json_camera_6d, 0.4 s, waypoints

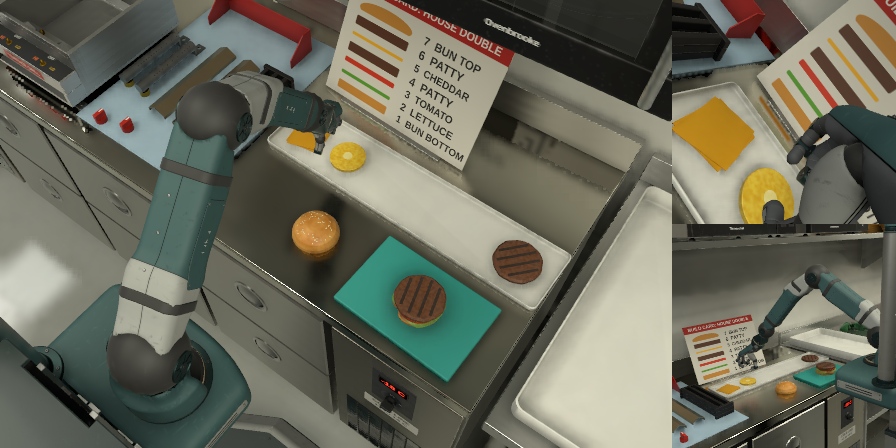R -19 -187 1454, 4 55 84, 38 -78 49, 26, tips 16 18 106, 16 75 108, 6 43 74. Base. Camera 1207, -3 -55 -84
{"arm": {"position": [-0.019, -0.187, 1.454], "rotation": [-0.923, -0.304, 0.238, 0.384, -0.780, 0.495], "gripper": 0.026, "thumb": [0.016, 0.018, 0.106], "index": [0.016, 0.075, 0.108], "middle": [0.006, 0.043, 0.074]}, "base": [0.000, 0.000, 0.000]}

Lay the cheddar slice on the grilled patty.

{"arm": {"position": [-0.063, -0.253, 1.512], "rotation": [-0.956, -0.228, 0.187, 0.293, -0.808, 0.511], "gripper": 0.026, "thumb": [0.016, 0.018, 0.106], "index": [0.016, 0.075, 0.108], "middle": [0.006, 0.044, 0.075]}, "base": [0.000, 0.000, 0.000]}
